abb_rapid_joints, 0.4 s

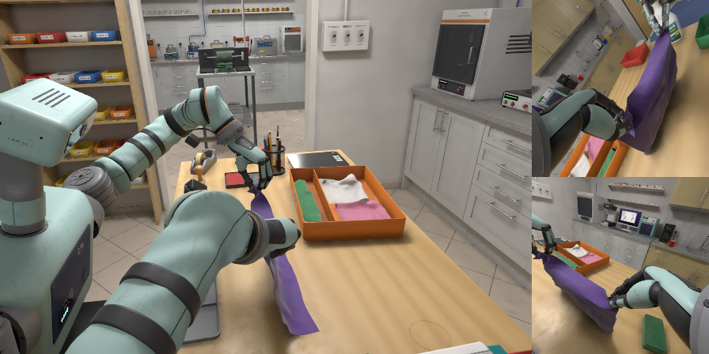R joints 109 86 -63 120 -96 61 -128, 488 -111 1122, -5 57 -82, 98 18 6, 0, tips 14 36 106, 18 46 106, 4 42 107. L joints 112 74 -57 116 120 -92 70, 488 119 1116, 5 -3 -100, -86 50 -6, 0, tips 13 -34 103, 17 -46 104, 4 -44 105. Torso joints 160. Base. Camera 430 -553 1448, 11 90 -41, 99 -13 -3
T_ROB_R: MoveAbsJ [108.6,86.0,-63.0,120.4,-96.2,60.9,-128.0], vmax, fine, tool0;
T_ROB_R: g_MoveTo 0.0;
T_ROB_R: Set_thumb [14.3,35.5,105.7];
T_ROB_R: Set_index [17.9,46.0,106.3];
T_ROB_R: Set_middle [4.5,41.7,107.3];
T_ROB_L: MoveAbsJ [111.5,74.1,-57.2,116.0,119.8,-91.7,70.5], vmax, fine, tool0;
T_ROB_L: g_MoveTo 0.0;
T_ROB_L: Set_thumb [13.2,-34.5,102.7];
T_ROB_L: Set_index [17.1,-46.0,104.2];
T_ROB_L: Set_middle [3.6,-44.4,104.6];
Set_torso [159.9];
Set_base [0.0,0.0,0.0];

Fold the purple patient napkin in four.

T_ROB_R: MoveAbsJ [101.3,82.5,-60.9,117.7,-98.3,60.7,-129.4], vmax, fine, tool0;
T_ROB_R: Set_thumb [14.2,52.9,99.5];
T_ROB_R: Set_index [16.8,34.8,101.9];
T_ROB_R: Set_middle [3.9,34.5,103.7];
T_ROB_L: MoveAbsJ [107.0,72.3,-58.7,114.2,116.3,-88.7,67.8], vmax, fine, tool0;
T_ROB_L: g_MoveTo 0.3;
T_ROB_L: Set_thumb [14.3,-41.6,100.1];
T_ROB_L: Set_index [17.2,-41.7,103.0];
T_ROB_L: Set_middle [3.7,-42.4,103.7];
Set_torso [199.8];
Set_base [0.1,0.0,0.0];
